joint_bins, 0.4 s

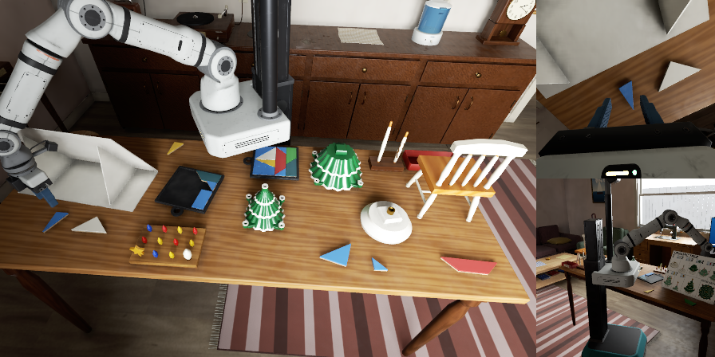R joints -19 52 80 -1 47 163, 694 188 87, 0 1 -100, -60 80 1, 51. Torso joints 506. Base. Camera 324 980 774, -29 -64 -71, -92 39 2

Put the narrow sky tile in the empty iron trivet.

129 141 127 128 116 128 118 128 128 128 128
